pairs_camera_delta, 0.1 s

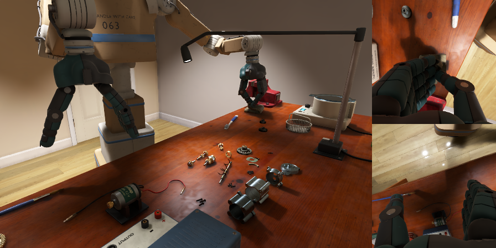R -233 14 579, 0 94 33, 87 -16 46, 156, tips 0 -96 181, 43 93 184, 14 93 184, -14 93 184, -43 93 184. L 329 -117 1155, 10 95 28, -90 -4 44, 0, tips 0 15 181, 43 -7 184, 14 -7 184, -14 -7 184, -43 -7 184. Camera 1094, 0 -94 -33

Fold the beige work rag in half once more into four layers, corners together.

R: position x=+0 y=+0 z=+0 | L: position x=-8 y=-3 z=+2 rotation rx=-0.2 ry=-1.0 rz=-1.1 thumb thumb_x=+0 thumb_y=-13 thumb_z=-5 index index_x=+0 index_y=+6 index_z=-2 middle middle_x=+0 middle_y=+6 middle_z=-3 ring ring_x=+0 ring_y=+6 ring_z=-2 little little_x=+0 little_y=+6 little_z=-2
